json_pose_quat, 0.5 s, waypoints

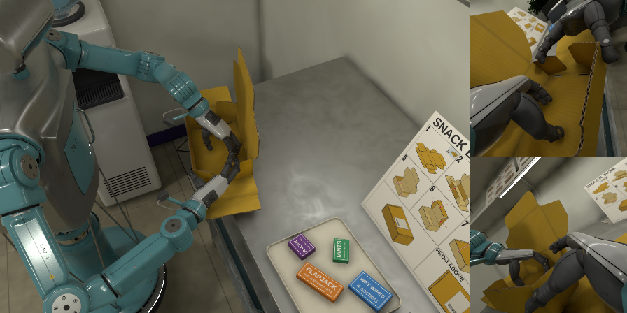R 508 -113 918, 2 99 -17, 97 2 25, 96, tips 13 -17 121, 21 107 123, 7 108 125. L 536 -18 867, 1 0 -100, -83 56 -1, 57, tips 12 -8 124, 21 -79 125, 4 -81 125. Base. Camera 546 -907 1788, 2 68 -73, 99 -12 -8
{"right": {"position": [0.508, -0.113, 0.918], "rotation": [0.390, -0.475, -0.599, -0.515], "gripper": 0.096, "thumb": [0.013, -0.017, 0.121], "index": [0.021, 0.107, 0.123], "middle": [0.007, 0.108, 0.125]}, "left": {"position": [0.536, -0.018, 0.867], "rotation": [0.005, -0.469, 0.883, -0.004], "gripper": 0.057, "thumb": [0.012, -0.008, 0.124], "index": [0.021, -0.079, 0.125], "middle": [0.004, -0.081, 0.125]}, "base": [0.000, 0.000, 0.000]}

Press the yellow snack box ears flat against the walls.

{"right": {"position": [0.510, -0.112, 0.915], "rotation": [0.395, -0.478, -0.595, -0.512], "gripper": 0.086, "thumb": [0.017, -0.007, 0.125], "index": [0.021, 0.106, 0.124], "middle": [0.001, 0.103, 0.126]}, "left": {"position": [0.536, -0.017, 0.852], "rotation": [0.004, -0.470, 0.883, -0.003], "gripper": 0.054, "thumb": [0.015, -0.013, 0.124], "index": [0.021, -0.080, 0.125], "middle": [0.004, -0.082, 0.126]}}
